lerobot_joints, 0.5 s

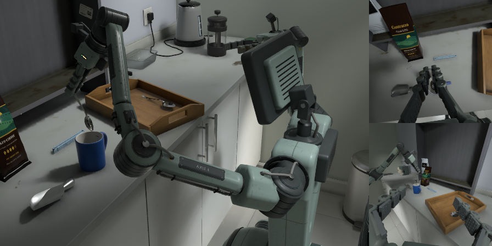R joints 40 64 37 136 -72 76 32, 365 -229 263, 73 68 -7, 65 -73 -20, 116. L joints 117 35 -68 77 -102 104 41, 654 210 240, 60 1 -80, 3 -100 1, 8. Torso joints 210. Camera -94 1061 666, 39 -81 -44, -90 -43 -1
{"right_j1.pos": 40.0, "right_j2.pos": 63.9, "right_j3.pos": 36.8, "right_j4.pos": 135.7, "right_j5.pos": -72.3, "right_j6.pos": 76.3, "right_j7.pos": 32.4, "right_grip.pos": 100, "left_j1.pos": 117.4, "left_j2.pos": 35.0, "left_j3.pos": -68.3, "left_j4.pos": 77.0, "left_j5.pos": -101.9, "left_j6.pos": 104.4, "left_j7.pos": 40.6, "left_grip.pos": 7, "t1.pos": 210.2}

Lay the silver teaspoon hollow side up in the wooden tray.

{"right_j1.pos": 39.9, "right_j2.pos": 63.8, "right_j3.pos": 36.8, "right_j4.pos": 135.7, "right_j5.pos": -72.3, "right_j6.pos": 76.3, "right_j7.pos": 32.4, "right_grip.pos": 100, "left_j1.pos": 117.6, "left_j2.pos": 34.3, "left_j3.pos": -68.5, "left_j4.pos": 77.1, "left_j5.pos": -101.8, "left_j6.pos": 104.5, "left_j7.pos": 38.0, "left_grip.pos": 5, "t1.pos": 210.2}
